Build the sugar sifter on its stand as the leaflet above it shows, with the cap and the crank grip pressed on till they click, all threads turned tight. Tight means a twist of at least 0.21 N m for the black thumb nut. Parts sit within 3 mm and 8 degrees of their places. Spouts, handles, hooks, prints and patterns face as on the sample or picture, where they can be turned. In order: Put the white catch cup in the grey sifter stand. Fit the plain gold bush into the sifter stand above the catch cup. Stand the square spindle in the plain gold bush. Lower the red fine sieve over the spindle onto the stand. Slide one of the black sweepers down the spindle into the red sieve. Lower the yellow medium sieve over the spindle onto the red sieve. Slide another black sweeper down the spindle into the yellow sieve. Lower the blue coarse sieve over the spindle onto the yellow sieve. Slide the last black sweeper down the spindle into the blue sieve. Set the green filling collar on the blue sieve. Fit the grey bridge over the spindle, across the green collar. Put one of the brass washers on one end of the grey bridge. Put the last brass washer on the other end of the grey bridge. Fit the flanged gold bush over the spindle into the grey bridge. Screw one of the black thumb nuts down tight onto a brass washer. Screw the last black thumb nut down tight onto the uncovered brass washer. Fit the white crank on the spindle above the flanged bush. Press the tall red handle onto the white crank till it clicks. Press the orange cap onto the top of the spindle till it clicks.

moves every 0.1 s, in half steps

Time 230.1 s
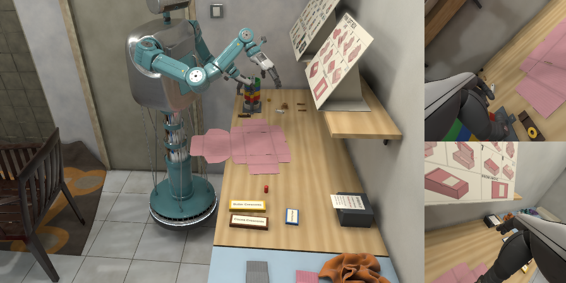C532 R559646609528595511541498409096t515483620i521610623m504611622e478638599 L539717720505600500401505511019t517477606i517430608m506456574e482680788

L462602500
L468584501
L476560499
L488534499
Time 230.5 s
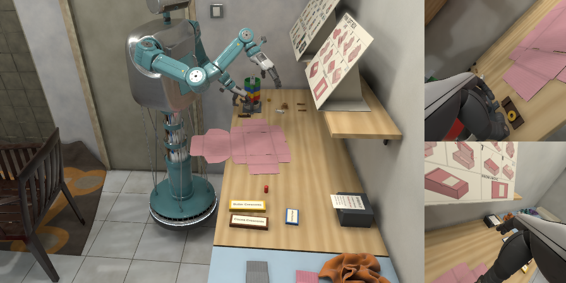C532 R559646609528595511541498409096t515483620i521610623m504611622e478639599 L533732719505600500401505511019t517477606i517430608m506456574e473682788

L496514500
hold
hold
L502516502500502500500
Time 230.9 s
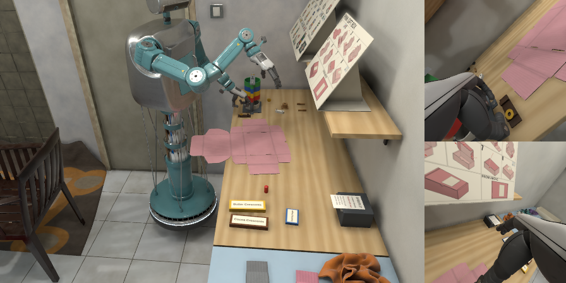C532 R559646609528595511541498409096t515483620i521610623m504611622e478638599 L533733719505600499401505511019t517477606i517430608m506456574e473682788

L504534502
L502546502
L502548502
L500542500
